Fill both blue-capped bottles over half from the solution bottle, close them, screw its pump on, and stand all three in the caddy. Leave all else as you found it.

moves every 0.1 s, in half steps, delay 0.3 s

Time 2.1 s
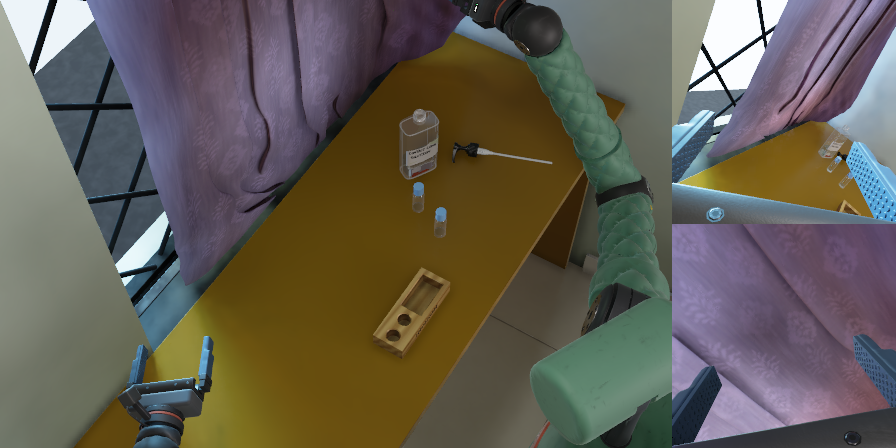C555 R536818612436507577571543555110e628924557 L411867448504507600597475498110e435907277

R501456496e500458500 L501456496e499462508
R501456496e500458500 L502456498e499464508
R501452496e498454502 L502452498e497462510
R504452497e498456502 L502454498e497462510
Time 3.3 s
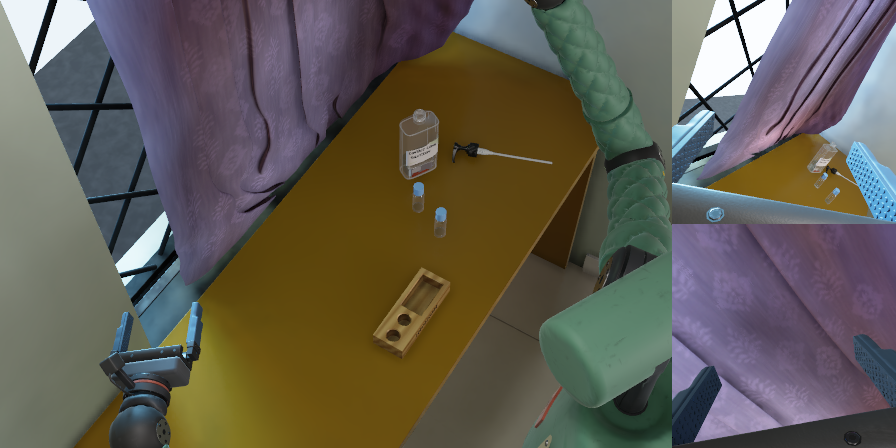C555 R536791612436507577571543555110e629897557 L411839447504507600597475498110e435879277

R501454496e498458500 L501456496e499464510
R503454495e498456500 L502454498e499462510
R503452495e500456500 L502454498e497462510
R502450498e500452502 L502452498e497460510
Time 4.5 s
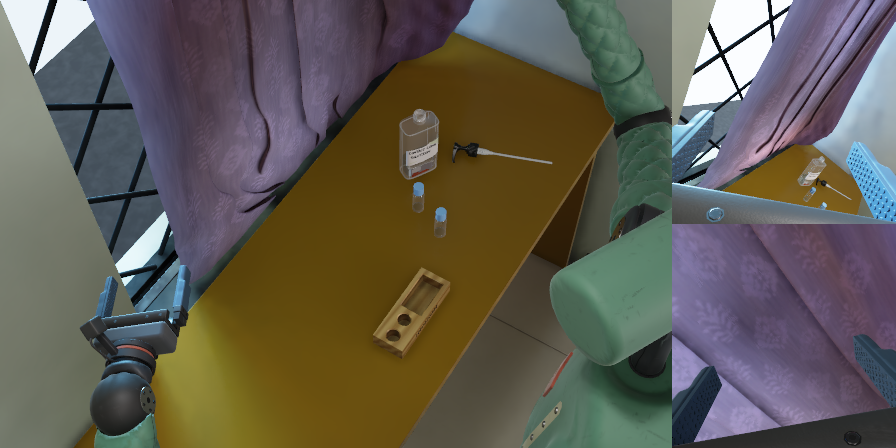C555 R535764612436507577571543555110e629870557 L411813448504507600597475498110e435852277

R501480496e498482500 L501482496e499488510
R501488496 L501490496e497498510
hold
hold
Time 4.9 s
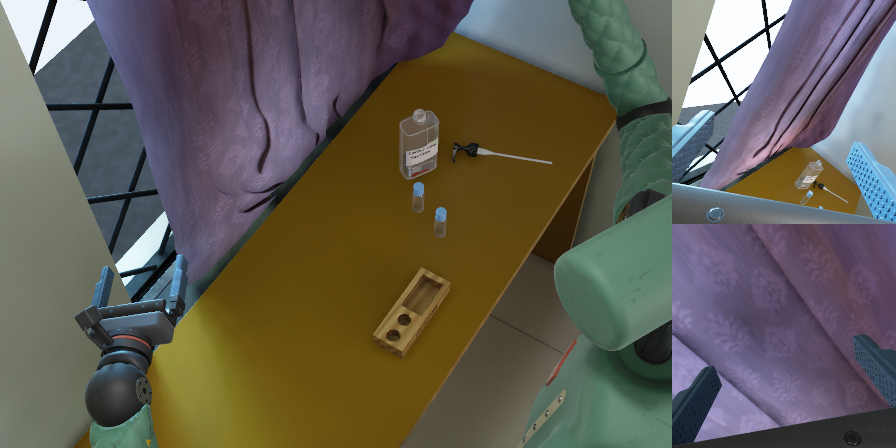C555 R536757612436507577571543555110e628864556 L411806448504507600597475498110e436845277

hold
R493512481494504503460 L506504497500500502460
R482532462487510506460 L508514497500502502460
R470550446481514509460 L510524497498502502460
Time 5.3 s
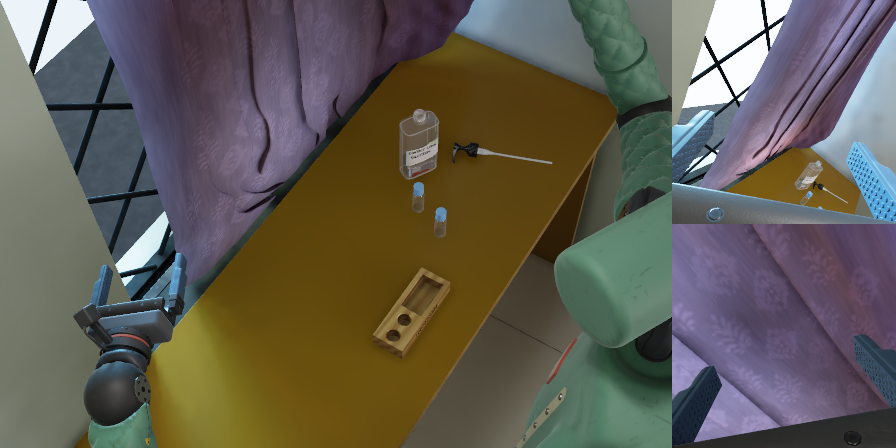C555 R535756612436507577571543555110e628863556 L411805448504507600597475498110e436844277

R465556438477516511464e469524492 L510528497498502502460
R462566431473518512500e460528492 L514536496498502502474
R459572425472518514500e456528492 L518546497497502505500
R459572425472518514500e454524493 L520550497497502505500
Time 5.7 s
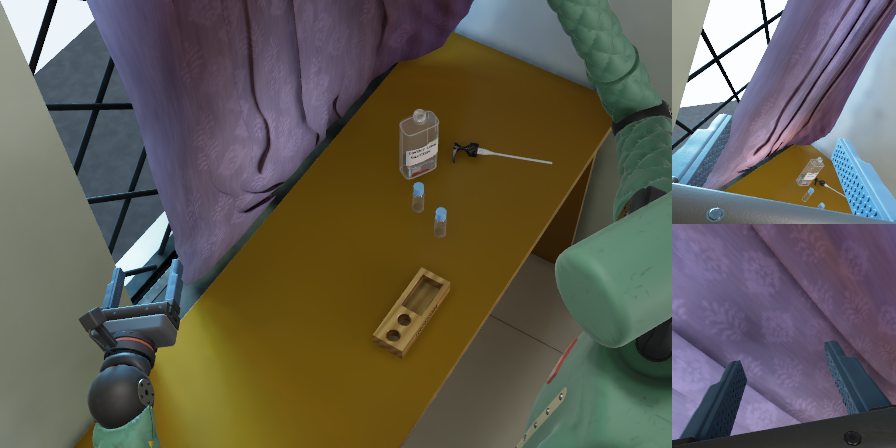C555 R531765605442512580573552545055e626866555 L412809448505508600597476497073e436846277

R459574425471518512500e448524491 L520552499497504505500
R458576423471520512500e438526489 L520554499497504505500
R457574425471520512500e431530486 L518552497497504507500
R456574424470520515500e422534481 L520556497495504505500
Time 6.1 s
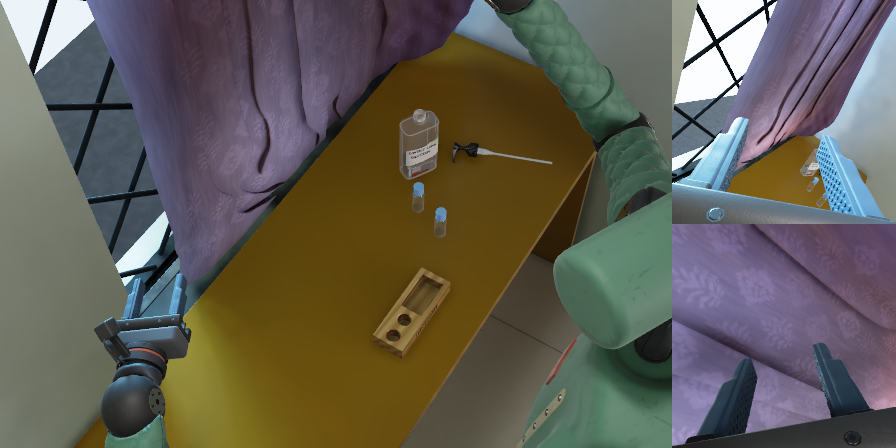C555 R522780590451523584571566523048e618872552 L415820448506510599598479496058e439849275

R459572425471518512500e422536475 L518552497495502505500
R467558438477514509500 L516542498497502505500
R475542453483512509500 L514530498
R482532462485510506500 L512524498498502502500
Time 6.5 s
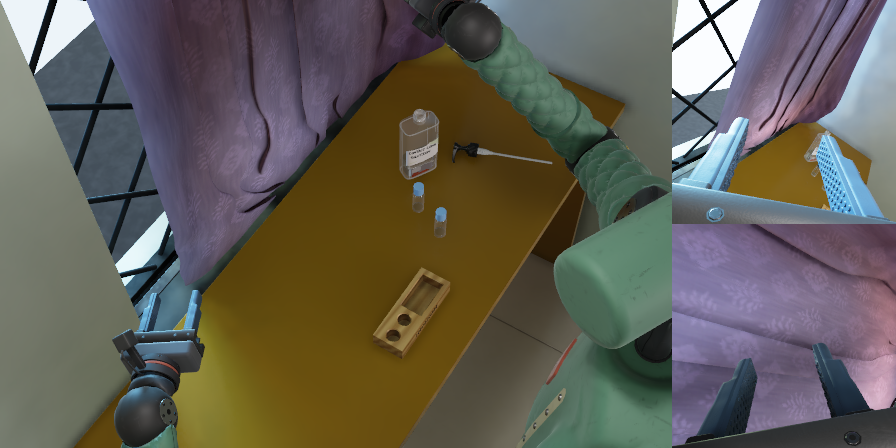C555 R513797575460536584566575499048e605879549 L419832448509514599598482494058e442854274

R482532462487508506500e507476519 L512522498498502502500
R481524468489506506500e564420563 L508520497
R491518477490504503500e591380584 L508512499
R495518482492504503500e573390568 L508510499498500502500
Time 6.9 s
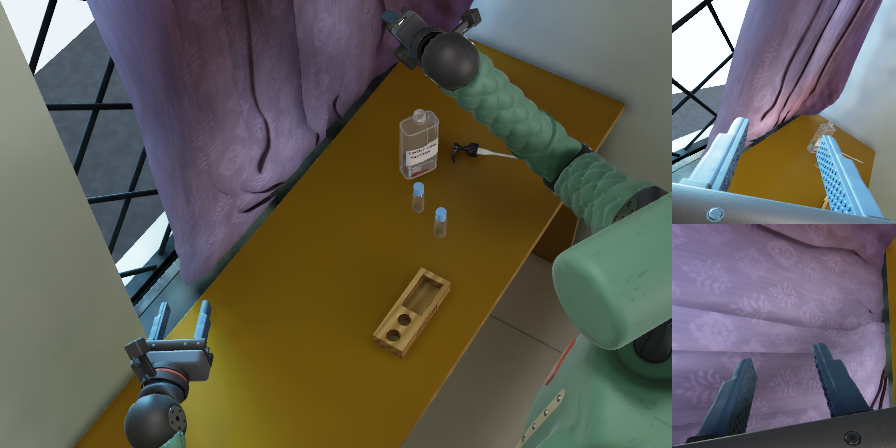C555 R507806565465545582561578483048e594885544 L421839448510515598598484493058e443857274

R495518482492504503500e541422545 L508510499
R489516481492502503500e514446528 L504510497498502502500
R487512480492502503500e508448527 L501510496
R489514479492504503500e508446527 L503512495
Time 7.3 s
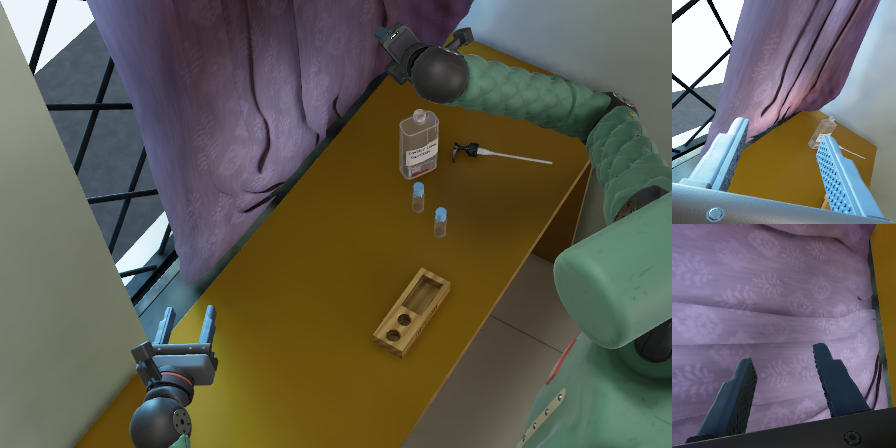C555 R505812561467548581557578477048e610866557 L422842448510516598599485492058e445858273

R493514479492504503500e508446525 L506510497
R493516477492504503500e501450522 L508510499500500502500
R485526468489506506500e492432527 L510518499498502502500
R477540455483510507500e481420533 L512528496496502503500
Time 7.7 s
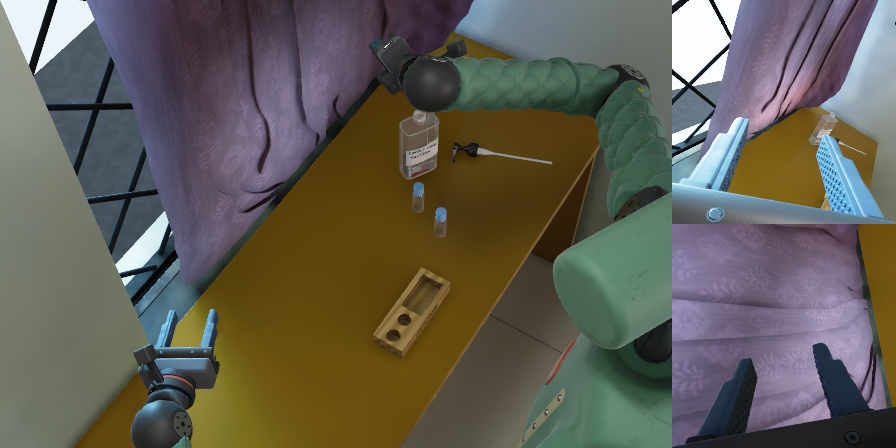C555 R502815557468552579555578471048e614854563 L423845448511517598599486492058e445860273

R472546449481512507500e468424531 L512532496498502502500
R470548448479512509500e459440522 L512534496499502504500
R472548446479512509500e454456517 L514538498499502504500
R471548444479512509500e445474510 L514536498497502505500
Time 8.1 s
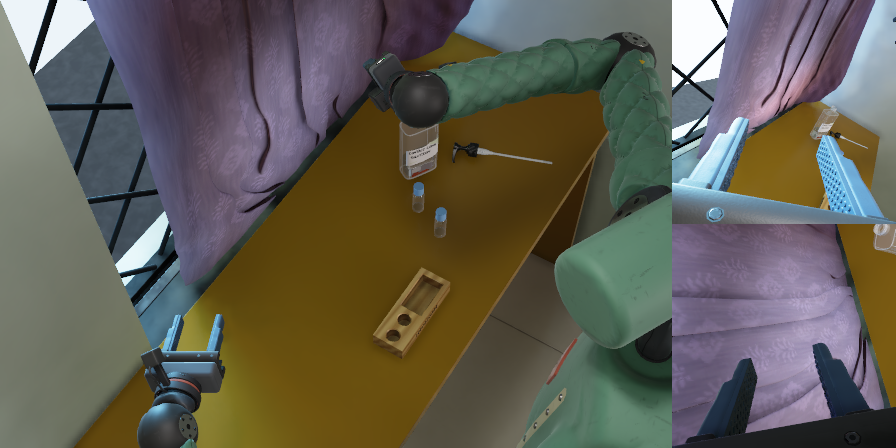C555 R499821552470556577551578463048e614839569 L424849448511518598599487491058e446861273

R464558435477514511500e430490506 L518542497496502503500
R459568427473518512500e419510500 L518548497497504505500
R454574420470518513500e414528492 L520556497497504505500
R454572418470518515500e420526490 L518552497497504505500
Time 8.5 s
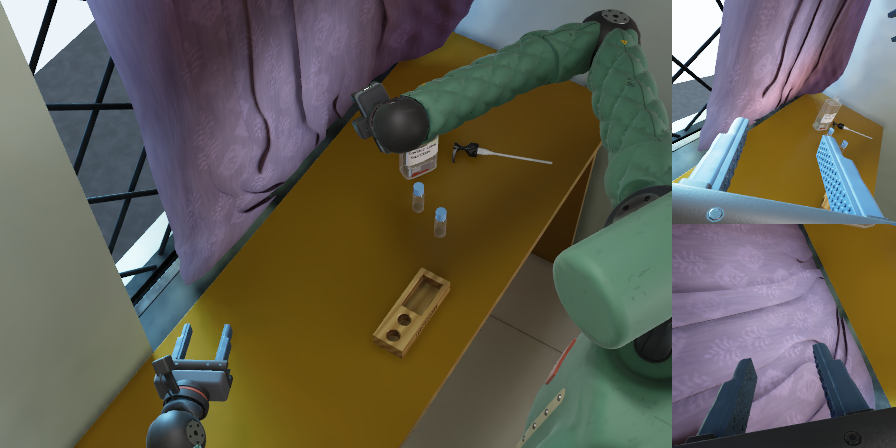C555 R492833540474566570540574446048e606828573 L427858448512520597599490490058e448864273

R453576416470520515500e420512492 L518556499497502505500
R454574418470520515500e426514489 L518554499497502505500
R456574418470518515500e432540480 L520556497495504505500
R456572420472518514500 L520554497495504507500
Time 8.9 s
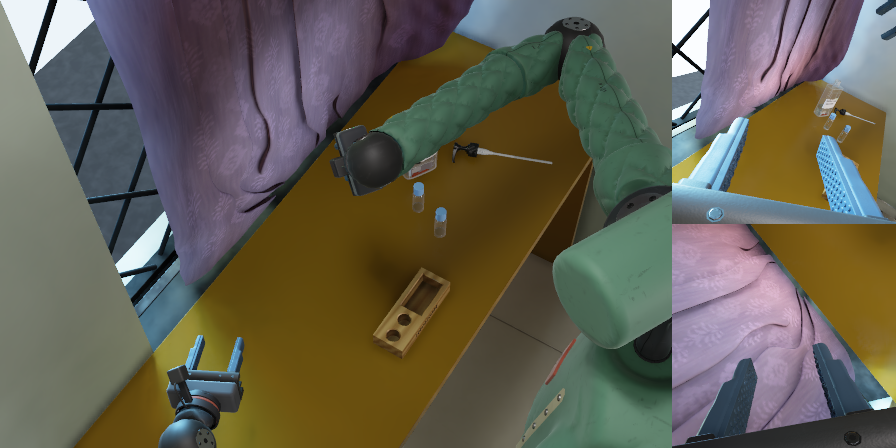C555 R482849524476577559525564427048e591831572 L430870449514523596599492487058e451868273

R454574420471518512500 L520554499497504507500
R452574420470520513500 L520554499497502505500
R452574420470520515500 L518554499497502505500
R454572420472518514500 L518550499497504505500
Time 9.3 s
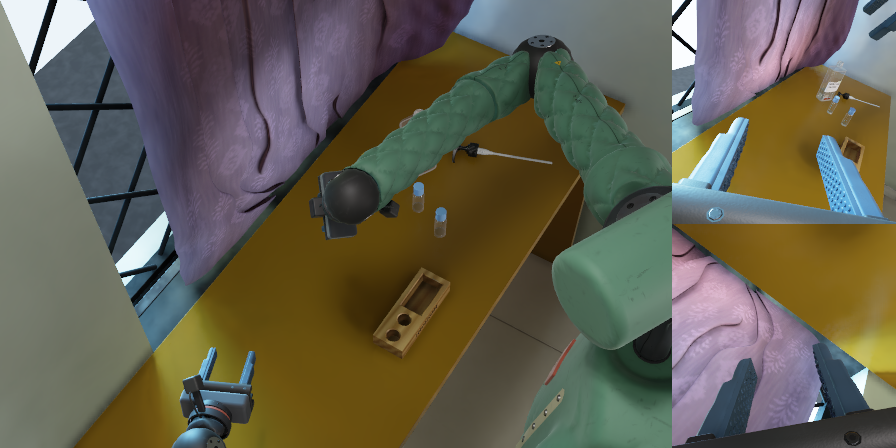C555 R473865507475585546508549413048e577838569 L434882449516526595599496485058e454872273

R456568424474516514500e466568459 L516538500497504505500
R462560431476516514500e472558460 L512528498
R467552442479514511500 L510524499498500502500
R473540453481516511500 L510522499498500502500
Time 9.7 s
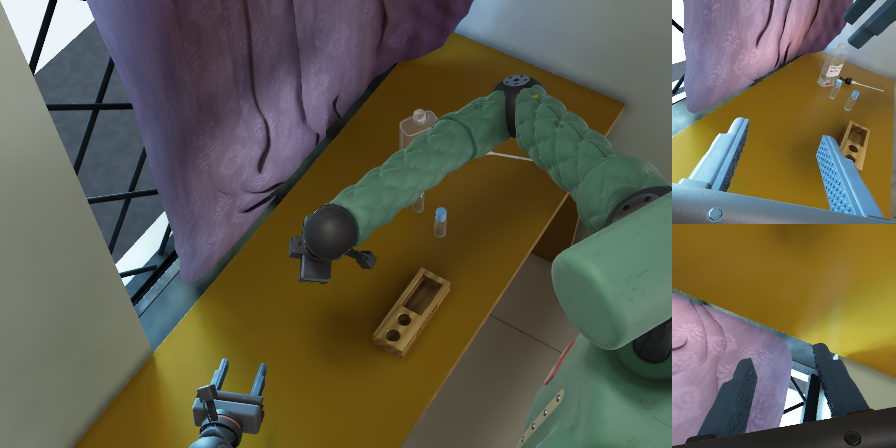C555 R464879493473591532493532405048e568854560 L437892449517529594599498483058e457876274

R483524470478538513500 L506512499
R496506488474566518500
R502498498470582518500
R504498499470586518500e508560456
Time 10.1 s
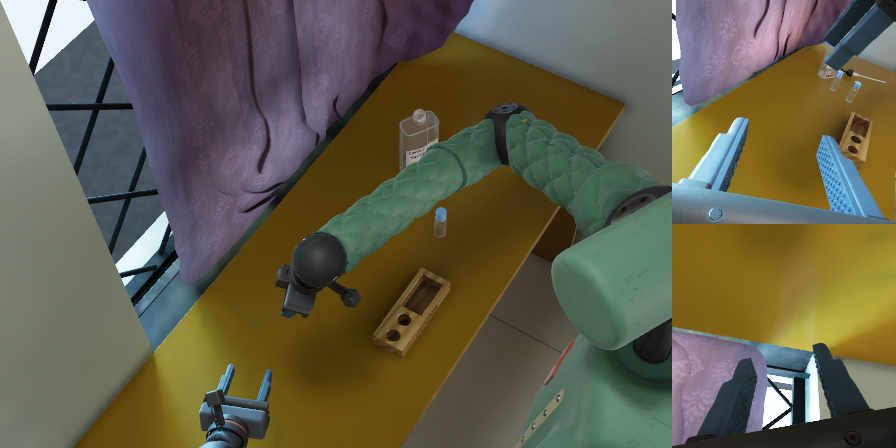C555 R455892480469593521477514404048e564865552 L439899449517530594598500482058e458878274

R502498500471588520500
R502496500471588520500
R502498500470588518500
R502498500474582518500e503562439
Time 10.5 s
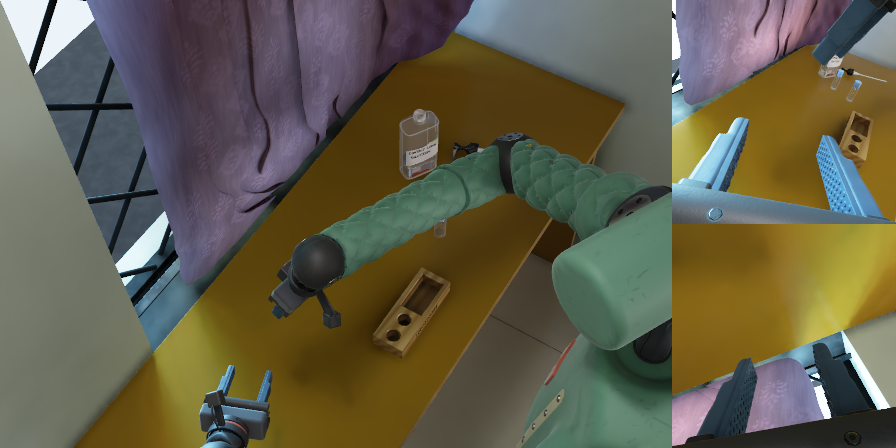C555 R455892479468593519427489433048e566878545 L439899449517530594598500482058e459878274

R502498500484556513500
R502496500495522505500
hold
hold
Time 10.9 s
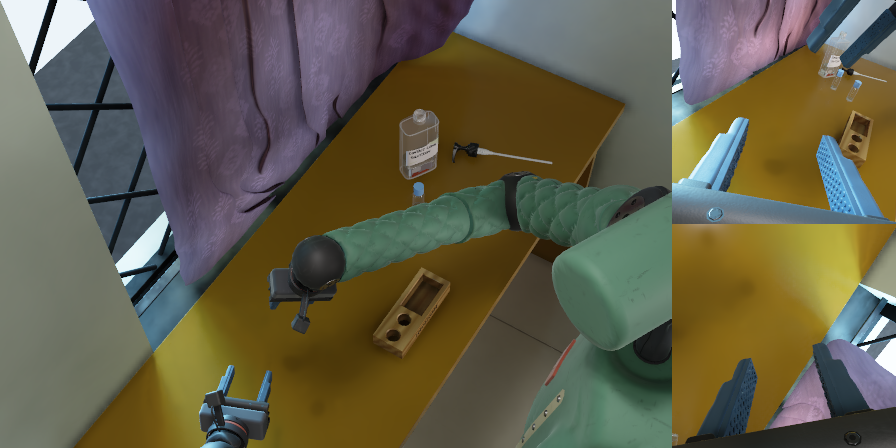C555 R455892479468593520405470489048e569892532 L439899449517530594598500482058e459878274

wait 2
L504496499
R506496499 L506494499
hold
L504496501
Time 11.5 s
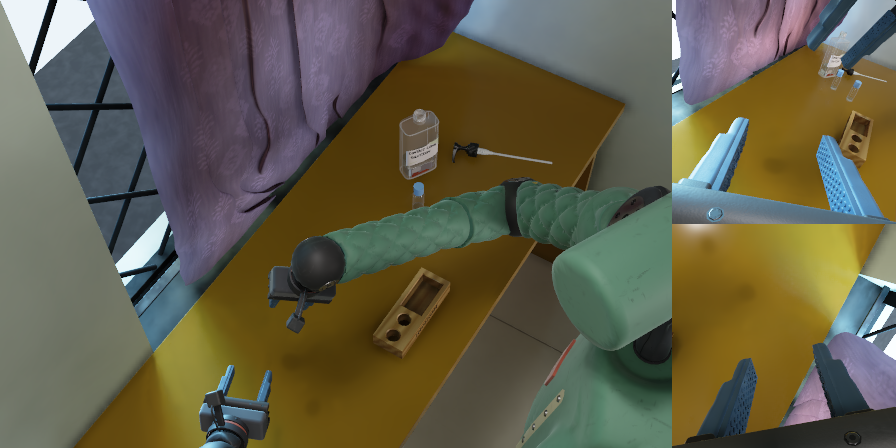C555 R455892479468593520405469494048e569894530 L439899449517530594598500482058e459878274

hold
hold
B500499498
B500494489
R502496502 B500487475
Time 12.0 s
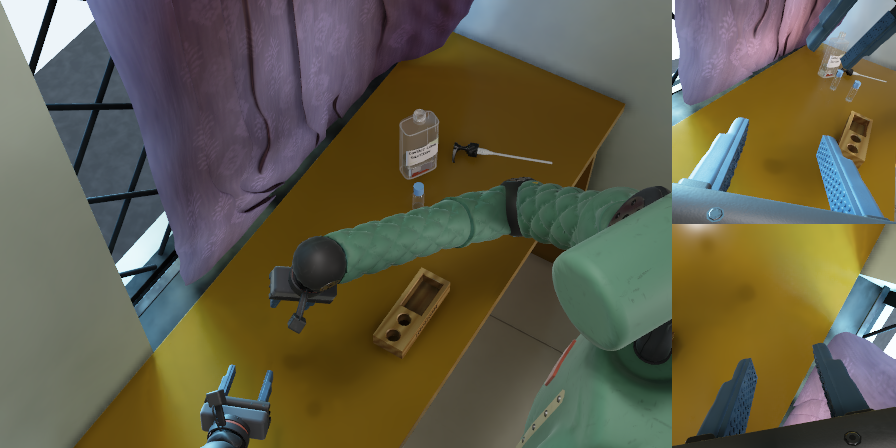C555 R456892479468593520405469494048e569894530 L439898449517530594598500482058e458878274

B500479461
B500471448
B500466439
B500462430
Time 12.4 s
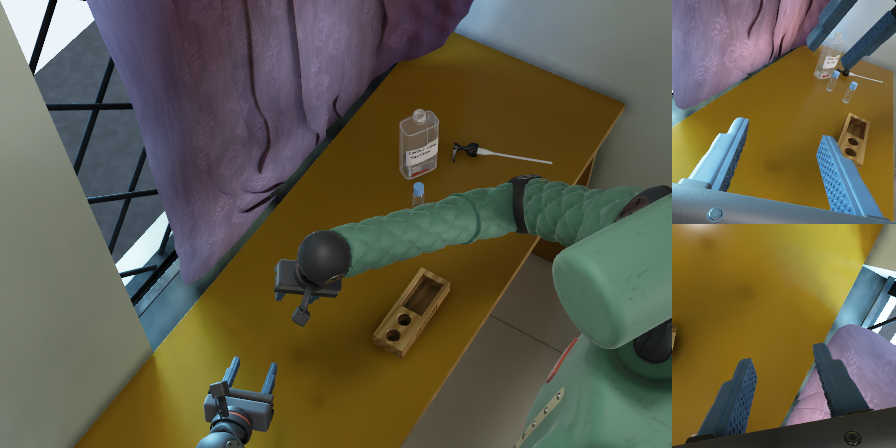C555 R459892485469593522405469497048e575893533 L442899455520530593598500479058e456878281

B499459424
B499459424
B499459425
B499461429
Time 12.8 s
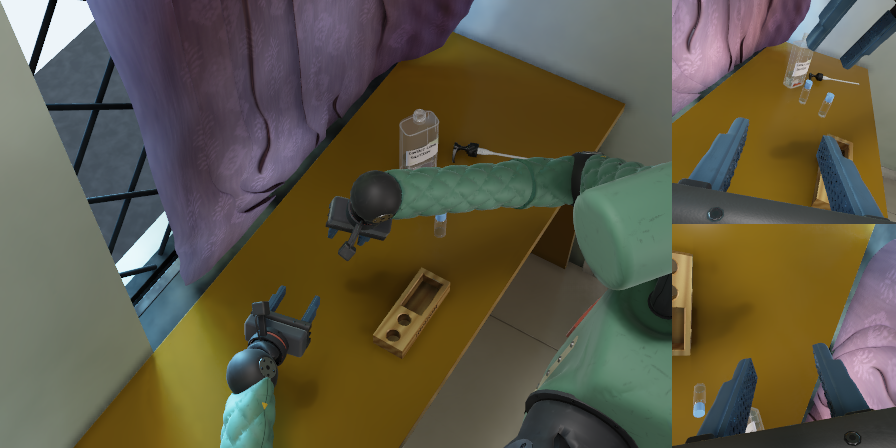C555 R487892520473593526406469514048e609893546 L464899493536530588593500462058e447878319

B499467439
B500472448
B500479463
B500488478
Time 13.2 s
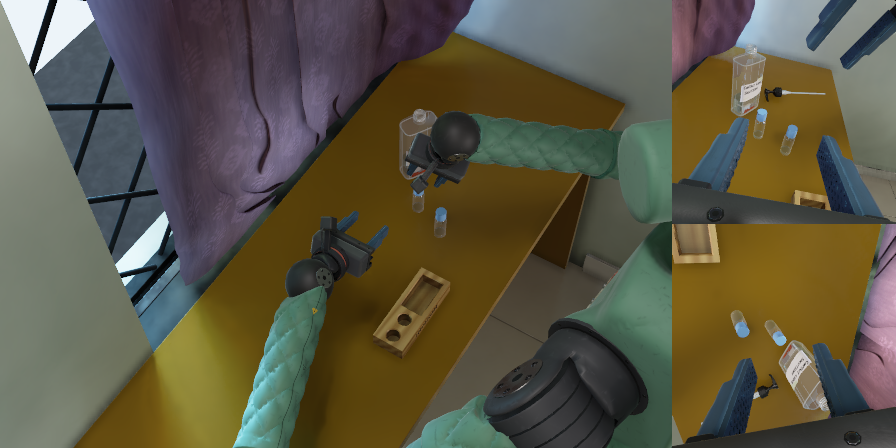C555 R526892553479593531411469533048e650894553 L499898531554531579583500444058e445878364

hold
hold
hold
hold
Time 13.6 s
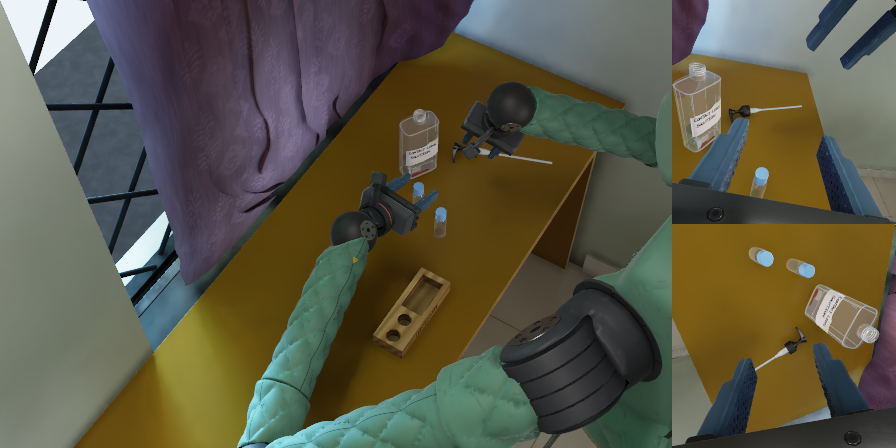C555 R551892567483593533415469543048e673894553 L521898549562531572576500435058e448878388

hold
hold
hold
hold
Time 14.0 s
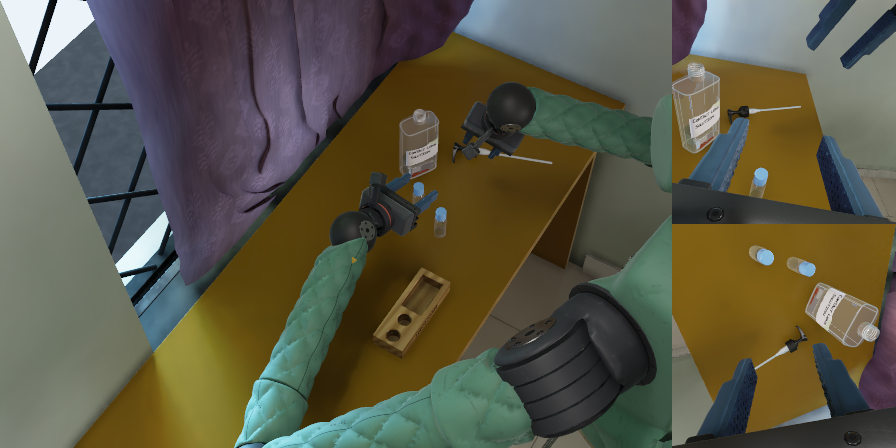C555 R550892567483593534415469543048e674893553 L520899549563530572575500434058e448878390

hold
R495512497498502500500 L502512500
R489530496494506503500 L505532503
R481554495490512503500 L509558509
